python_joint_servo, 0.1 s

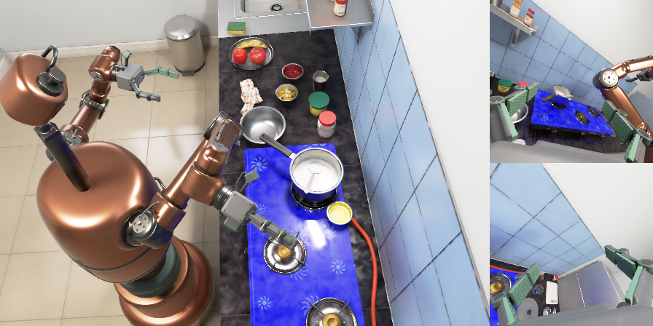R joints 111 20 46 113 -80 -76 67, 241 -663 688, 17 -97 -19, -30 -24 92, 138. L joints 43 46 10 128 -86 63 15, 454 81 490, 42 -90 -7, -86 -43 28, 138. Torso joints 374. Camera -34 -855 1626, 33 39 -86, 68 -73 -7
right.servo_j([1.939, 0.347, 0.811, 1.978, -1.404, -1.320, 1.173])
right.gripper.move(0.138)
left.servo_j([0.742, 0.805, 0.174, 2.226, -1.507, 1.107, 0.263])
left.gripper.move(0.138)
torso.move(0.374)

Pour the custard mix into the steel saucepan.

right.servo_j([1.723, 0.343, 0.815, 1.884, -1.326, -1.141, 1.167])
left.servo_j([0.742, 0.803, 0.173, 2.226, -1.506, 1.106, 0.261])
